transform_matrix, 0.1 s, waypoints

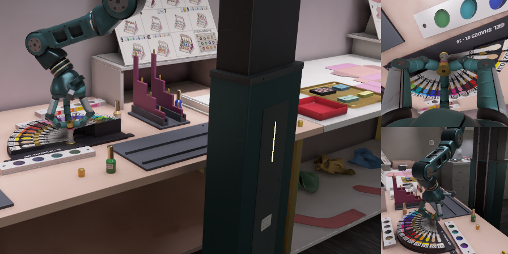R 384 144 57, 1 0 -100, 90 44 0, 20, tips 0 -20 135, 15 9 135, -15 9 135. Base. Camera -741 1040 564, 58 -74 -33, -78 -63 4
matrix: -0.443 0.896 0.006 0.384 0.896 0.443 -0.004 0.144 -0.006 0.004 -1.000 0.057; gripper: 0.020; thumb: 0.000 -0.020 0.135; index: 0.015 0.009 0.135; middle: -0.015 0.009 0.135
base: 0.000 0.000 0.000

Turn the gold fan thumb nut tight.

matrix: -0.006 1.000 0.004 0.383 1.000 0.005 0.006 0.144 0.006 0.004 -1.000 0.058; gripper: 0.006; thumb: 0.000 -0.006 0.125; index: -0.003 -0.001 0.121; middle: 0.002 -0.002 0.120
base: 0.001 0.000 0.000
